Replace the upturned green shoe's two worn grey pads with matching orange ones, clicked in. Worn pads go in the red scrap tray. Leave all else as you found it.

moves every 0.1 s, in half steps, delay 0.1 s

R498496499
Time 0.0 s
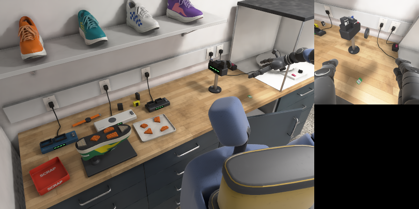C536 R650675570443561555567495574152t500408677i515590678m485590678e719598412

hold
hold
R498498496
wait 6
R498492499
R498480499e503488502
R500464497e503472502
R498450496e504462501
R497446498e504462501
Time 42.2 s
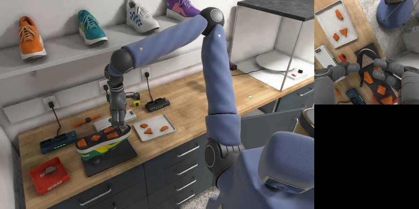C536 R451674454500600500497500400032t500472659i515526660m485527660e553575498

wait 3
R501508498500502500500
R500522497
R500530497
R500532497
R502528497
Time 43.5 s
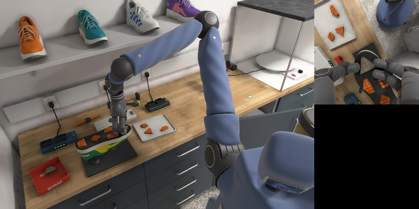C536 R451684454500600500496500400032t500472659i515526660m485526660e549580502

Rt500505500i500495500m500495500
Ri500495500m500495500
Rt500503500i500495500m500495500
Rt500503500i500495500m500495500
Rt500498500i500500499m500495500
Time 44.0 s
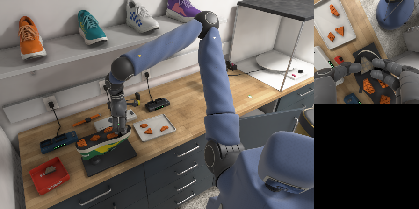C536 R451684454500600500496500400021t500476659i515521661m485520660e549580502

Ri500501500m500499500
Rt500505497i500494497m500496498
Rt500511495i500490496m500492496
Rt500514493i500488494m500490494
Rt500512494i500488495
Rt500511495i500489495m500491495
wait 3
R501494498
hold
R502492497t500511494i500488495m500490495
R502490497t500513493i500486494m500489494
R501488498t500515492i500485493m500487493
R501486498t500516491i500485492m500487492
R501484498
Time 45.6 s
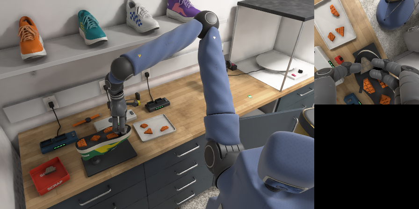C536 R451683454500600500496500400020t500477659i515521661m485519661e549580502

R502482497
R504490498t500512492i500487493m500489494
R503490500t500511494i500489494m500491495
R501488498
R501486498t500511493
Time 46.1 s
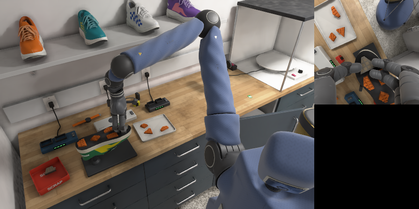C536 R451680454500600500496500400020t500477659i515521661m485519661e551578501

R503484500
hold
hold
R502498497
hold
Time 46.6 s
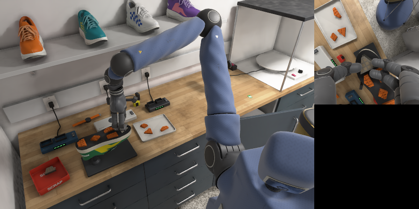C536 R451678454500600500496500400021t500477659i515521661m485518661e551577500

hold
hold
R492492494
R479486488
R460482476499502504500
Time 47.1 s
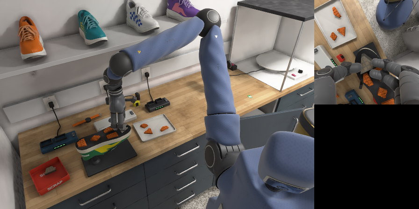C536 R448677453500600500496500400021t500477659i515521661m485518661e549576499

R440478467499502509500
R422476458496504512500t500512493i500488494
R408476450495508516500t500514492i500487493m500490495
R401480449496508519500t500515491i500485492m500488494
R398482446495508524500t500516490m500488493
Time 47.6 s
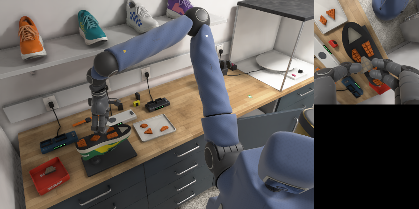C536 R425672441489599498491497400020t500477659i515521661m485518661e534573493

R398488446494510525500
R398494446493510527500
R398500446491510526500
R400506447490510527500
R403516447490510527500
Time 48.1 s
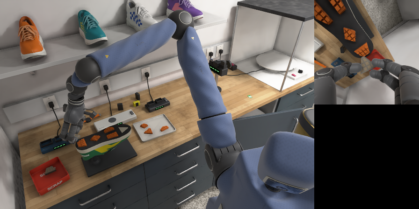C536 R396672427468595495483489402020t500477659i515521661m485519660e517575490

R404524448490510527500
R408538450491508526500
R412552454491508526500
R423568459491508523500
R436580466492506521500
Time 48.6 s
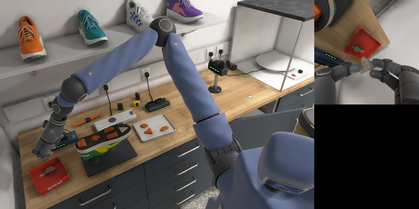C536 R370685414449585491478478405020t500477659i515521661m485519660e498582486

R456580476492504519500
R476572485494504515500
R492554494
R498532496498500506500
R502512497t500515491i500486492m500489494
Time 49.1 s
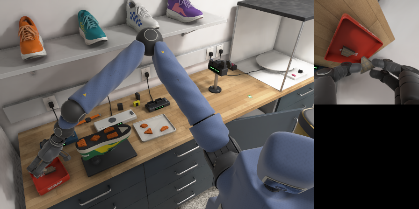C536 R362702410440579490478472407020t500477659i515521661m485519660e488591487

R503502500t500511493i500489493m500492496
hold
hold
Ri500489494
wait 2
R500512497
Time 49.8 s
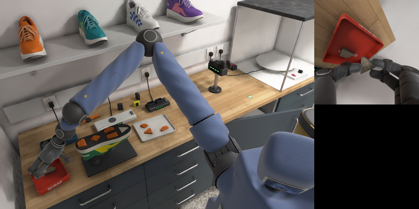C536 R363703410440579489479471407021t500477659i515521661m485518660e488591488

R494528495
R492540497
R495540496
R498534499
R501524498t500509495i500491496m500494498
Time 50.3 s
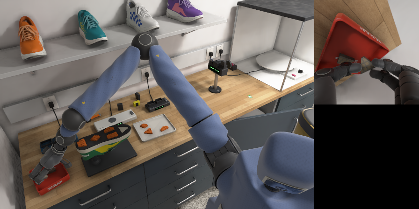C536 R361714410440579490479471407021t500477659i515521661m485518660e483595487

R502512497t500503498i500497498m500498499
R502504497t500499500i500501500m500501500
Rt500497500i500502500m500502500
Rt500496500i500504500m500504500
Rt500496500i500504500m500504500
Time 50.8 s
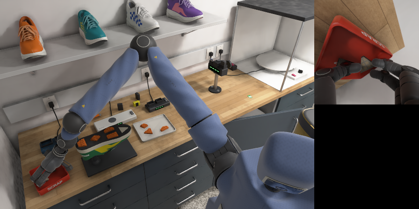C536 R361716410440579489479471407024t500474659i515523661m485520660e481596487

Rt500499500i500502500m500504500
hold
Rt500501500
Rt500501500
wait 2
R503486500t500493500i500507500m500508500
R503470500
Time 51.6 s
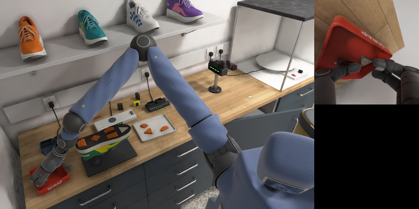C536 R361716410440579489479471407028t500474659i515525661m485524661e482596487

R506448502
R513430507
R527410514i500501499e551470515
R538400523
R552400530502500497500
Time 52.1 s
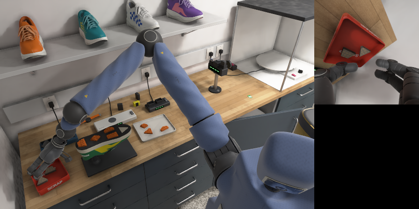C536 R365698412439579489479471407043t500467659i515532660m485532661e495589491

R564408541503500492500
R572420547504498491500
R580430550504498488500
R585438554505498486500
R588448556505498486500
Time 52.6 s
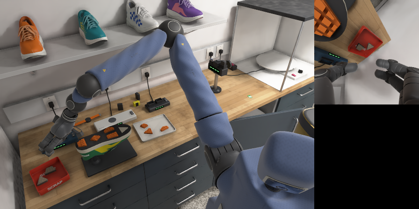C536 R384676425445583490478474406043t500467659i515532660m485532661e518586501

R593456560506498485500
R595464564506498485500
R594472561506498485500
R596480562506496482500
R598486563507496480500
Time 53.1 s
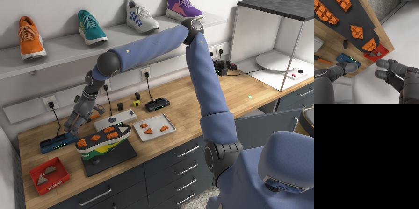C536 R409667442456589492479481404043t500467659i515532660m485532661e541590510

R598492563507496480500
R598500563507496480500e568510512
R598506563506496482500e570510509
R596514562506496482500e566512508
R598520563507496480500
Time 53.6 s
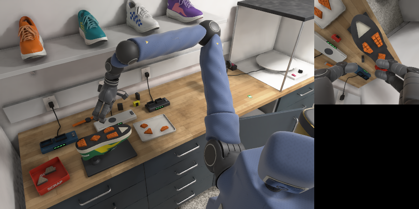C536 R433667457469595494480487403043t500467659i515532660m485532661e557593514

R594528561507498480500
R593536560506498482500
R589548557506496482500
R586558555506496482500e554510500
R577566551506496485500e558480478
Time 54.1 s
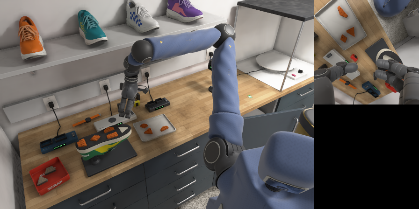C536 R461678476485599496483494402043t500467659i515532660m485532661e578600517

R569572545505496486500e549474474
R560582536505498486500e533470472
R551592532504498488500e513486485
R535584523503498490500e497508508
R522572514502498494500
